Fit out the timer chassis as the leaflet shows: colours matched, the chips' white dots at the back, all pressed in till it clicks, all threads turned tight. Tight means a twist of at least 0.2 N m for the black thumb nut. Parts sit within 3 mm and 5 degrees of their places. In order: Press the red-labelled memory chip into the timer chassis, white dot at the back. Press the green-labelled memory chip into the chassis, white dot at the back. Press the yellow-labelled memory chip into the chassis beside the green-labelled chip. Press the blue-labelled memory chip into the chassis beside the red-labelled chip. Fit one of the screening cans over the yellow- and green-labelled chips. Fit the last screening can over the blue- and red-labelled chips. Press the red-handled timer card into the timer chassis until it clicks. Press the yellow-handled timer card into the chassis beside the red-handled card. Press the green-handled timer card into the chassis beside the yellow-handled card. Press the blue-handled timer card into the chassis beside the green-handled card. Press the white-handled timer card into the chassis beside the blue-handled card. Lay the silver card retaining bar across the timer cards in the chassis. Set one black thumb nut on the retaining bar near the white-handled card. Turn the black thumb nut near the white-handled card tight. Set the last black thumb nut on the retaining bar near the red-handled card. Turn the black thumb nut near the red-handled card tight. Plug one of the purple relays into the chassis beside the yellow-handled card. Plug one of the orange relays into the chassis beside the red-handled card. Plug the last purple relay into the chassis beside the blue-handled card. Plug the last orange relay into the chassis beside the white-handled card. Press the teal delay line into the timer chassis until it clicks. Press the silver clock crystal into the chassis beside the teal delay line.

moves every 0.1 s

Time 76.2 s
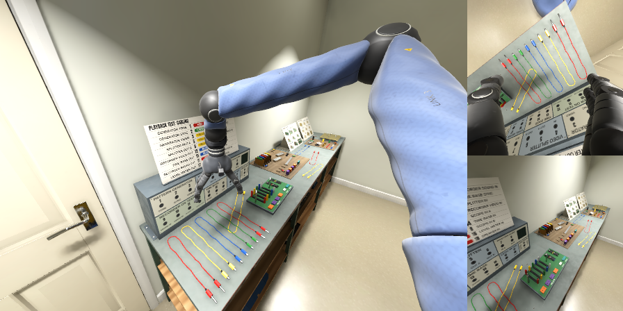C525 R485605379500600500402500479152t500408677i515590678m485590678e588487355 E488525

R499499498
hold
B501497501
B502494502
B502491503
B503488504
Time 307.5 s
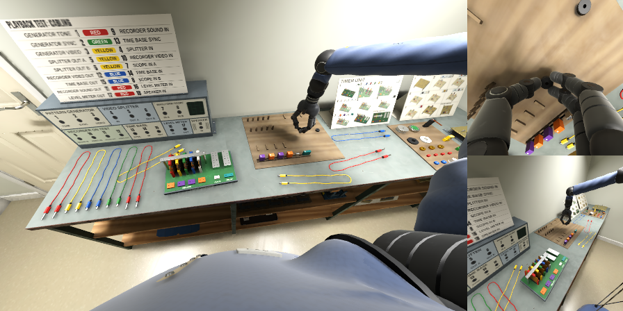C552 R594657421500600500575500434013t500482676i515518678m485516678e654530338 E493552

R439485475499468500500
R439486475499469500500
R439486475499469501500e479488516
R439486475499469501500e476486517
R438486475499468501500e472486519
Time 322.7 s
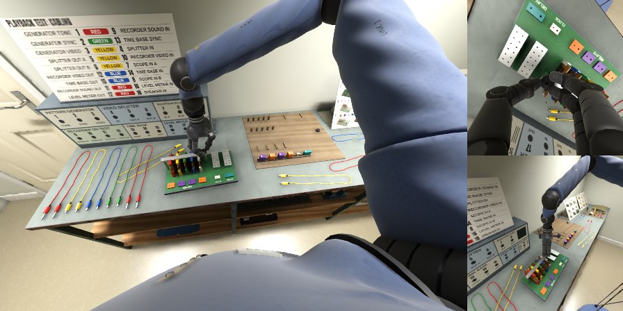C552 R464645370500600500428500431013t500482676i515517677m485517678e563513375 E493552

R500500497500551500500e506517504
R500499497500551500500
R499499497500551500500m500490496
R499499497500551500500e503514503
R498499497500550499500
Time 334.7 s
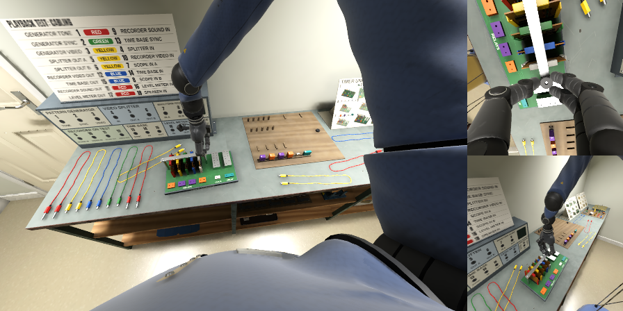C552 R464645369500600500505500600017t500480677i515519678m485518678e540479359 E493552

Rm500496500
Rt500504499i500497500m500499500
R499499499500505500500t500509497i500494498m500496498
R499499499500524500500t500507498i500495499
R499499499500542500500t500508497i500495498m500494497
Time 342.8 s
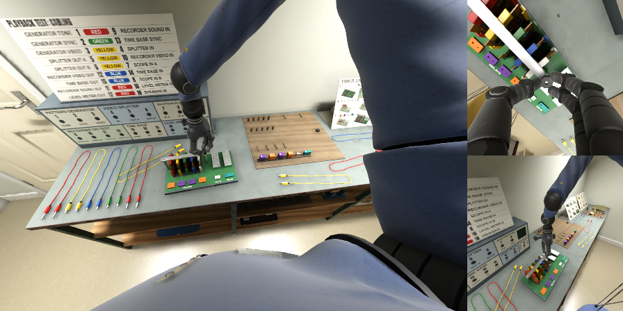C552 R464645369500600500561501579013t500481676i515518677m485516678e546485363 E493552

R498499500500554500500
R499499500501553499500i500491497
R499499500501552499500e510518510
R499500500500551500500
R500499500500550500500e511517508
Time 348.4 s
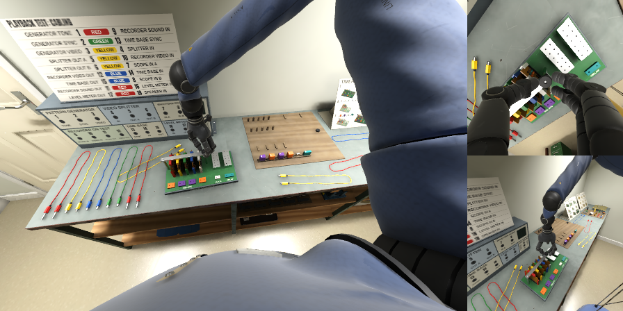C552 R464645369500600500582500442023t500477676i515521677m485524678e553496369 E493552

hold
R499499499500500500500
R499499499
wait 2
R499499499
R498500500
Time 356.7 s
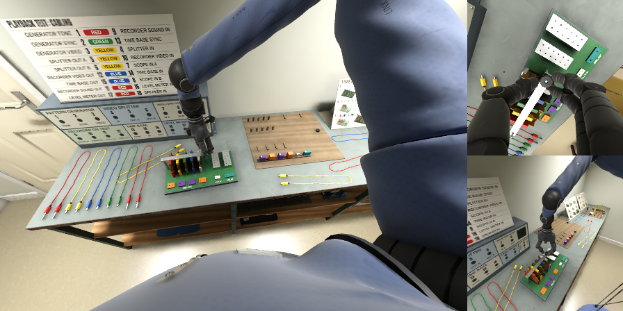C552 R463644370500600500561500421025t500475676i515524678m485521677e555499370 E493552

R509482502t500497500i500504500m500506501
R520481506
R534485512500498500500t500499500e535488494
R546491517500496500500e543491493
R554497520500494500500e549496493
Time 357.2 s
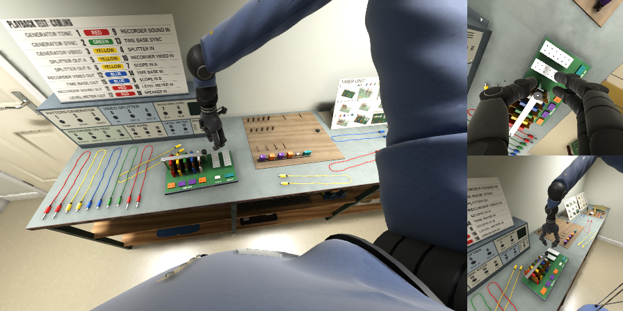C552 R480637376500600500564500423030t500473676i515526678m485526678e570493367 E493552

R559502521500493500500e552500492
R559504522500491500500e551502491
R559505522500490499500e548503490
R560506522500490499500e547504489
R559506522500490499500e544504488
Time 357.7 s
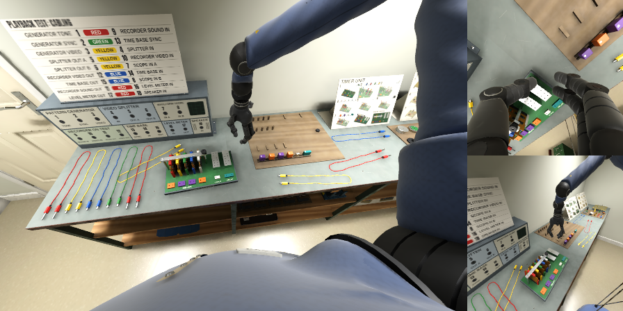C552 R511640388499600500576500435031t500473676i515526678m485526678e596493361 E493552

R560506522501490500500e543505486
R559505522501490500500e542505485
R559505522500490499500e539505485
R559505522500489499500e538509485
R558505522501490499500e548527486
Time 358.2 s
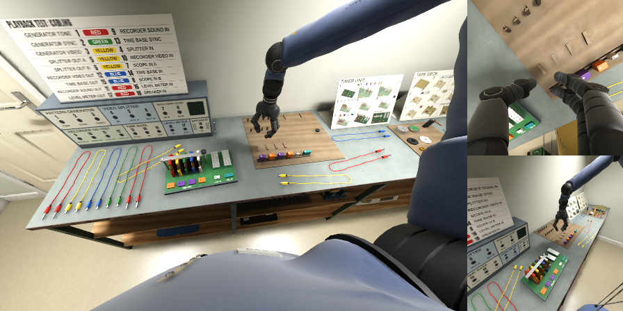C552 R542644400499600500587500451031t500473676i515526678m485526678e618495353 E493552

R557505521501490499500e558546486
R559506521500490499500e560558485
R560507522500490499500e554558483
R560506522501490499500e542540481
R559505521501490499500e527519483
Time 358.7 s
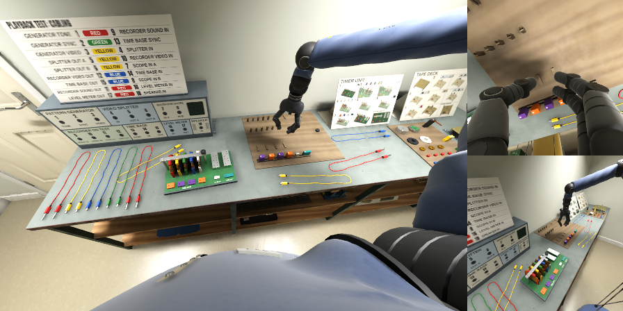C552 R570647411499600500594501466031t500473676i515526678m485526678e645519343 E493552

R558504522501490499500
R558504523500490499500
R559506522500489499500e517518489
R559506522501489499500e516520490
R560506522501490500500e512515492
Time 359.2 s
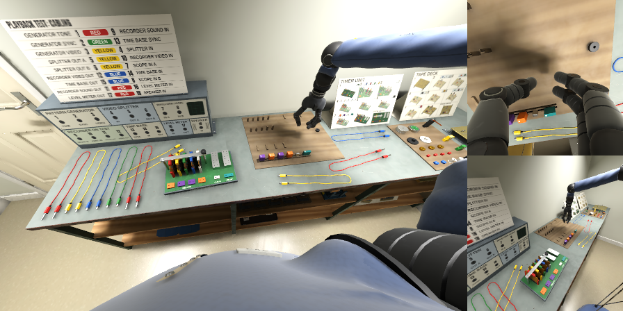C552 R605651424499600500599501486031t500473676i515526678m485526678e655525336 E493552

R557505521501491499500e505508497
R553507520501493499500e501507501
R545509518501495499500e501512502
R539512515501497499500e502521503
R530514511e500522505
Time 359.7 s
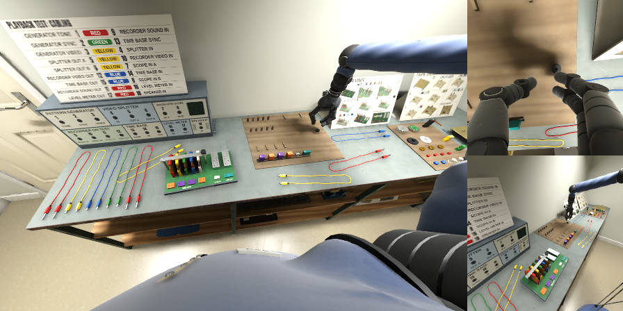C552 R628656433499600500600501496031t500473676i515526678m485526678e658531335 E493552

R521516507501499499500e497517507
R511515504e495510507
R504512501e496509506
R501509499
R499505499
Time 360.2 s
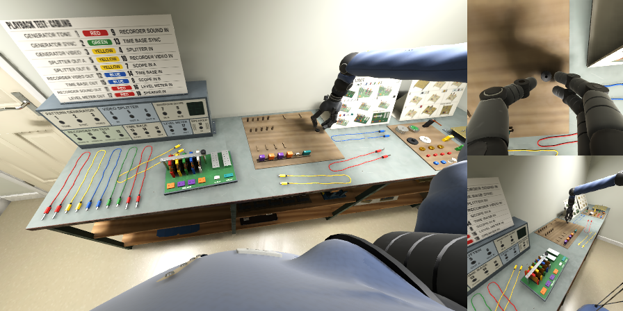C552 R635665436500600500600500497031t500473676i515526678m485526678e657536336 E493552

R499502499
hold
R499499499
hold
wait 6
R499497499
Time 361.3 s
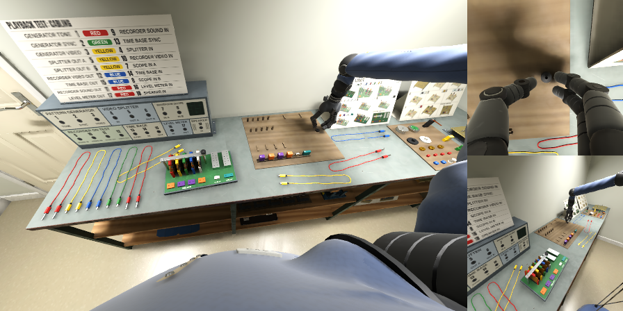C552 R635665436500600500600500497031t500473676i515526678m485526678e657536336 E493552

hold
hold
hold
R499504499
R499511499
R500515498499501500500
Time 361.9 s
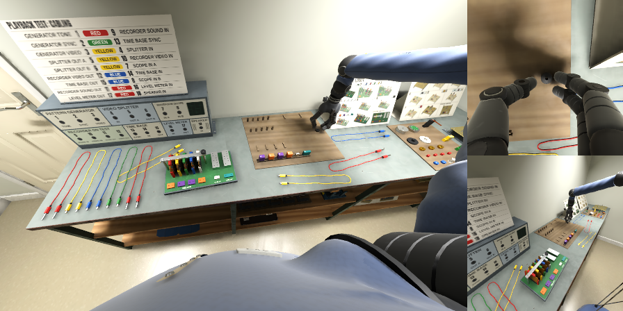C552 R635668436500600500600500497031t500473676i515526678m485526678e657537337 E493552

R500514498
R499511499
R499507499
hold
hold
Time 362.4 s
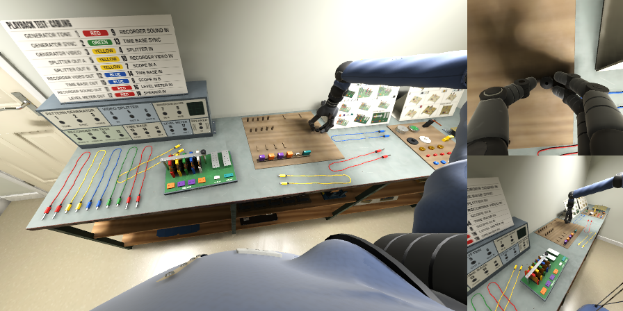C552 R635673436500600500600500496031t500473676i515526678m485526678e656540339 E493552

Rt500504500i500496500m500496500
Ri500495500m500495500
Rt500505500
Rt500505500i500495500m500494500
Rt500504500i500494500m500494500
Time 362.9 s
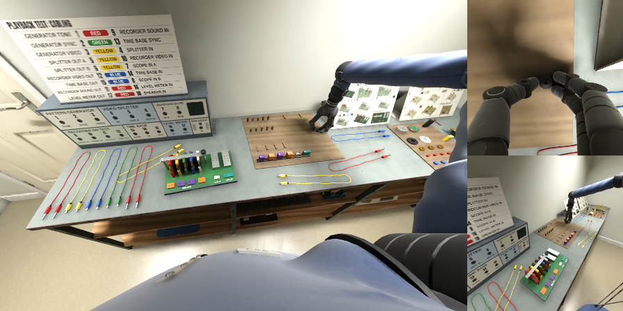C552 R635673436500600500600500496024t500478676i515524678m485524679e656540339 E493552

Rt500505500m500494499
R498501499t500505500i500494500m500493499
Rt500499500i500499500
Rm500493499
Rt500504499i500496499m500498499
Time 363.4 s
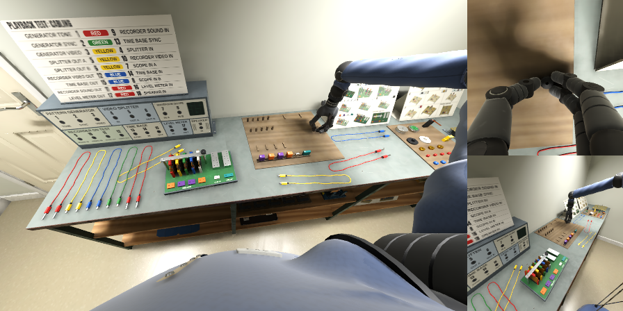C552 R635673436500600500600500496017t500480676i515520678m485519678e656540339 E493552

Rt500510497i500492498m500496498
Rt500515495i500488496m500492497
Ri500487496m500490497
Rm500490496
hold
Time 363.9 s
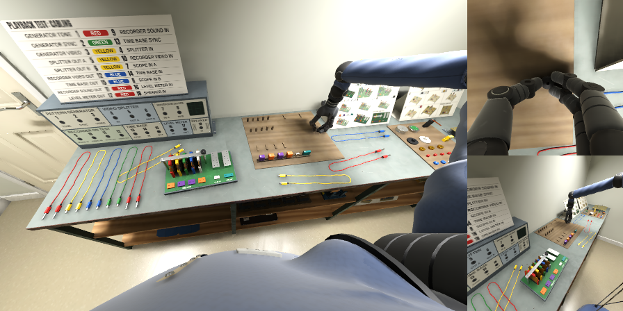C552 R635673436500600500600500496013t500484676i515520678m485518678e656540339 E493552

Ri500487496
Rm500491497
R498499499
R498494498
R495486497
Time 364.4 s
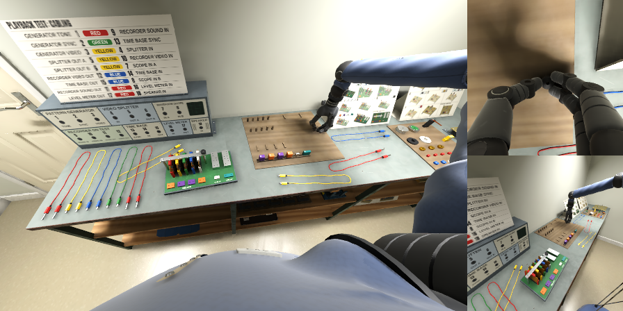C552 R634672436500600500600500496013t500484676i515520678m485518678e656540338 E493552

R487478494
R475473490500498500500
R460474485500497500500
R448478482500495500500e496489502
R440484479500492500500e492489506
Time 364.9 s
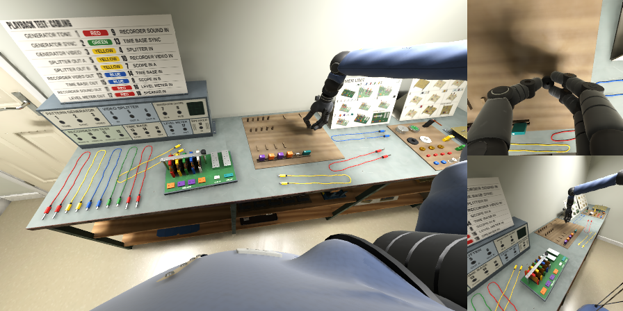C552 R616660430500600501600500502013t500484676i515520678m485518678e657534336 E493552

R437487478499489500500
R437489477499487501500
R437489477499486501500
R437489477499486501500
R436489477500486500500e478490518
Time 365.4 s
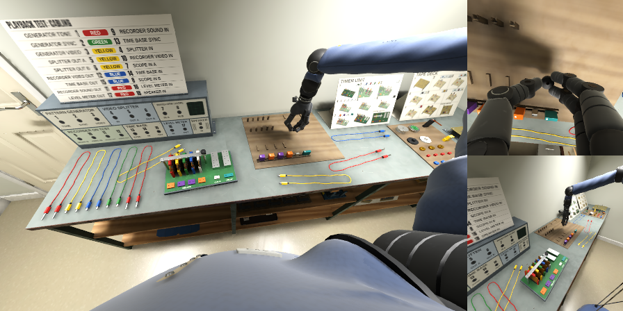C552 R587656419500600500597500523013t500484676i515520678m485518678e651529341 E493552

R437489477500485500500
R437489478499485501500
R437489477499485501500
R437489477499485501500e470493521
R437489477499486500500e467492522
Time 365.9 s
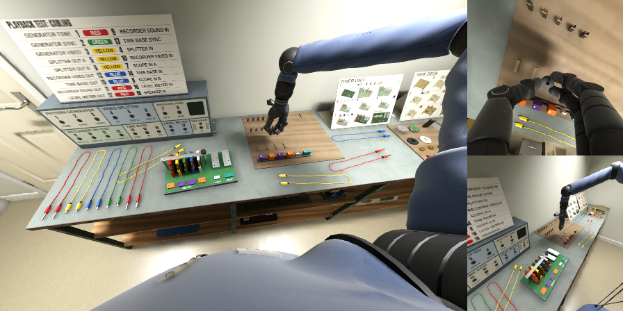C552 R552650407500600500586500550013t500484676i515520678m485518678e638524351 E493552

R436489477500486500500e464491522
R437490477500485501500e462492521
R437489477499485501500e459492521
R437489478499486501500e456494521
R436489478500485500500e454493520
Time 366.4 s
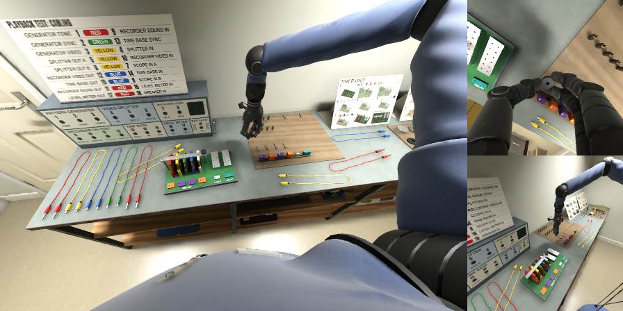C552 R519645395500600500571500571013t500484676i515520678m485518678e616518363 E493552

R437489477500485500500e454492518
R437489477500485501500e451493516
R437489477500486501500
R437489477500486501500
R437489478500486500500
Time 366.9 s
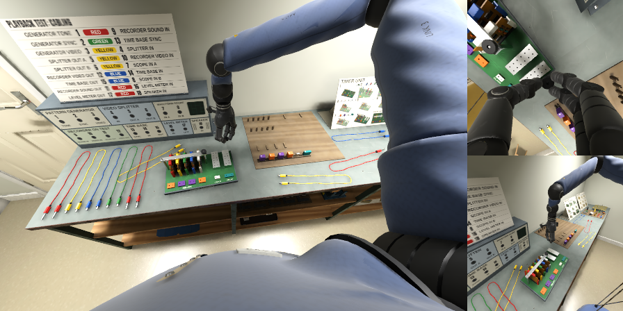C552 R487640384500600500549500587013t500484676i515520678m485518678e589513371 E493552

R437490478500485500500
R437490477500485500500e443493506
R437489476500485501500e443492503
R436488477500486501500
R437489477500486500500
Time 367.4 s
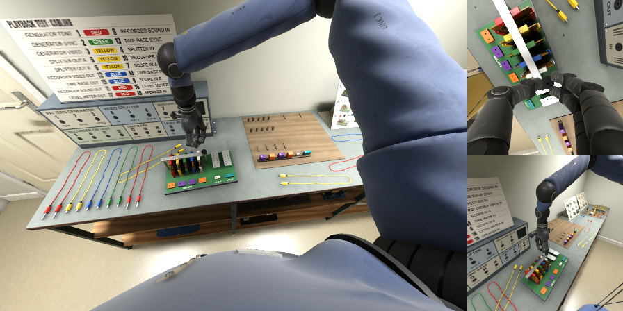C552 R454636372500600500525500597013t500484676i515520678m485518678e558509374 E493552

R437490477500487500500
R439491478500488501500
R443493479500491501500
R448496481500494501500
R456502484500496500500
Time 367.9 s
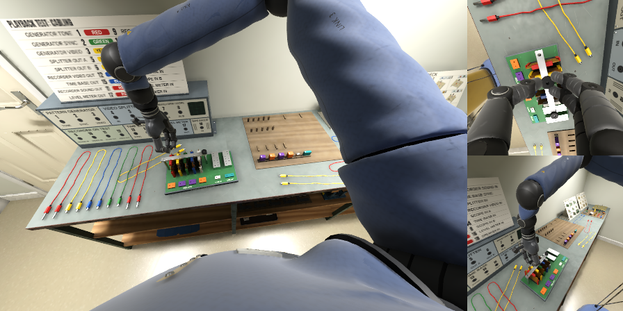C552 R426633362500600500508500600013t500484676i515520678m485518678e530508370 E493552

R463506486
R474511490500499501500
R484513494
R493513497
R498510498
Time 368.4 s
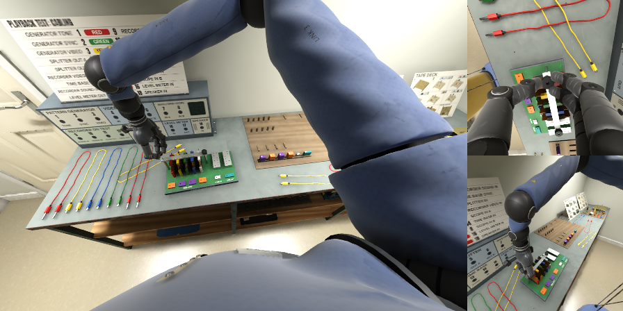C552 R416639359500600499506501600013t500484676i515520678m485518678e517513369 E493552

R500506499
R500503499
hold
hold
hold
R500499499
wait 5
R500500499
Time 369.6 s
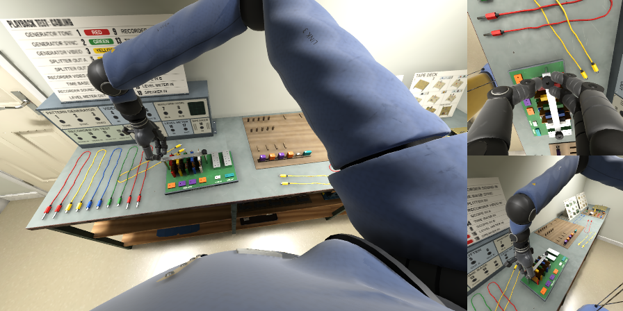C552 R416640359500600500507500600013t500484676i515520678m485518678e517514369 E493552

hold
hold
hold
R501500498
R501501498501500499500
R501502497
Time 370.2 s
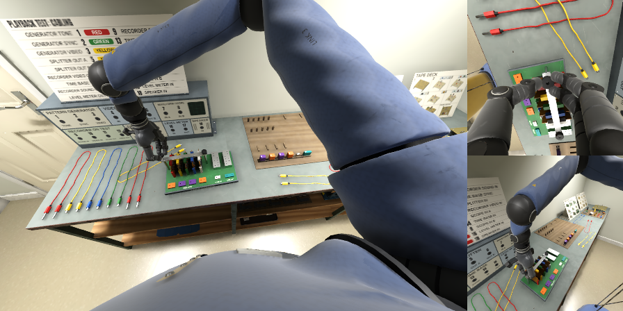C552 R416641358500600500507500600013t500484676i515520678m485518678e517514369 E493552

R500502497
R500502498
R499502499
R499503499
R500503499
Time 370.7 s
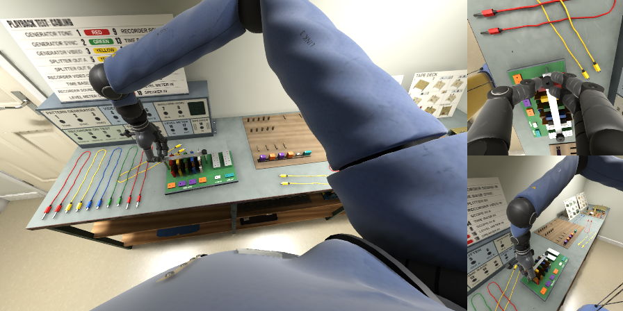C552 R416643358500600500507500600013t500484676i515520678m485518678e516515369 E493552

R500503499
R500503499
R500504498
R500503499
R500502499
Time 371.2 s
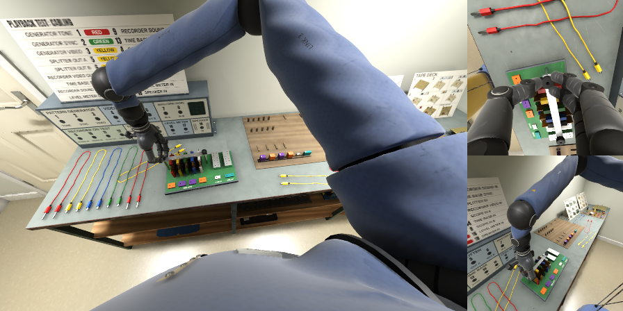C552 R416645358500600500507500600013t500484676i515520678m485518678e516517369 E493552

R500502498
hold
R500501499
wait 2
R499500499500521500500
R498500499500542500500
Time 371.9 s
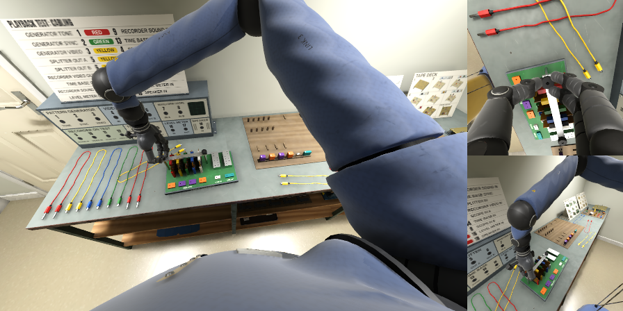C552 R416645358500600501517499599013t500483676i515519678m485518678e516518370 E493552

R498500499500552501500
R498500500500553500500e505520506
R498500500500553500500
R498500500500554500500m500493498
R499500501500553500500
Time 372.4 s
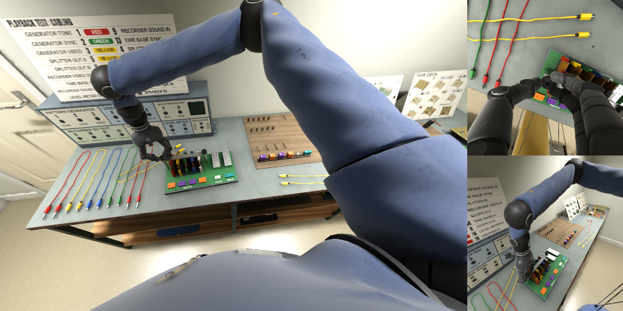C552 R415645359500600500585500553013t500483676i515519678m485517678e518528373 E493552

R499500501500553500500
R500500501501554500500
R500500501501554500500
R501500501500552500500e502503501
R501500501500549500500e499495499
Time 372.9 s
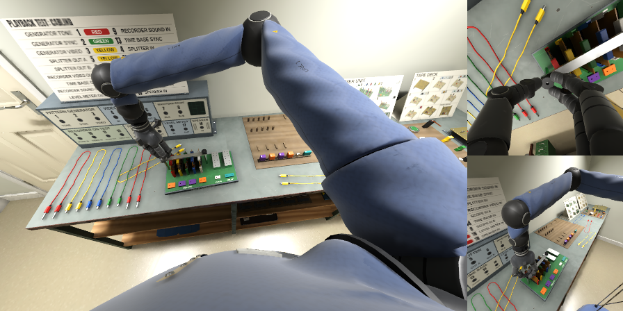C552 R415645360500600500588500453013t500483676i515519678m485517678e519535374 E493552

R501500500501547500500
R502500500501546500500e503509502
R502500500500546500500e501497500
R503500500500547500500
R503500499500549500500e504507502
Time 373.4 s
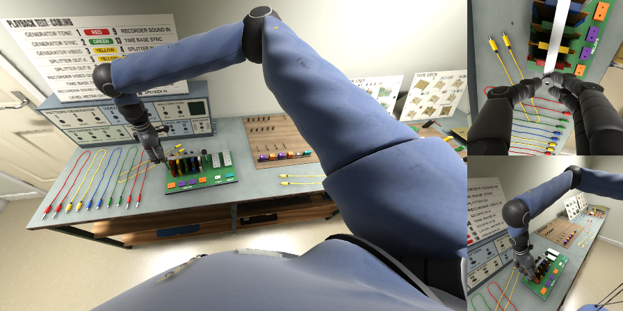C552 R416645361500600500524500403013t500483676i515519678m485517678e520535374 E493552

R503500499500549500500e503501501
R503500499501547500500e502495500
R503500498501545500500
R503500498500544500500e503510502
R503500498500545500500e501498500
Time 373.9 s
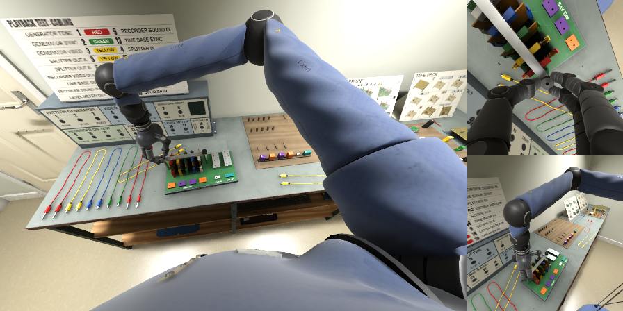C552 R417645361500600500444500417013t500483676i515519678m485517678e521536375 E493552

R503500497500545500500e499495499
R502500497500547500500
R502500497500548500500e501506501
R502500496500548500500e499496499
R501500496501545500500e500500500
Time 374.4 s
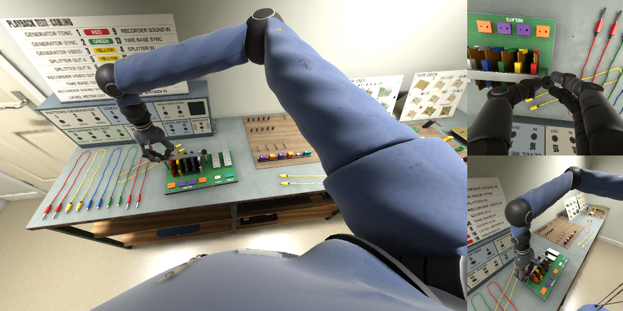C552 R417645360500600500402500479013t500483676i515519678m485518678e521535374 E493552

R501500496500544500500e500509501
R500500496500544500500e500499500
R500500496500546500500e498496499
R500500496500548500500e499503500
R499500497500545500500e499511501
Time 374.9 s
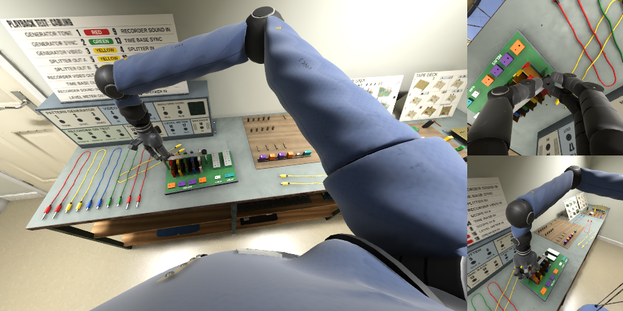C552 R417645359500600500423499563013t500484676i515519678m485518678e521535375 E493552

R499499497500528500500e499503500
R500498498e499494499
R500497498e499487498
R500496498500500499500e498489498
Re497492498
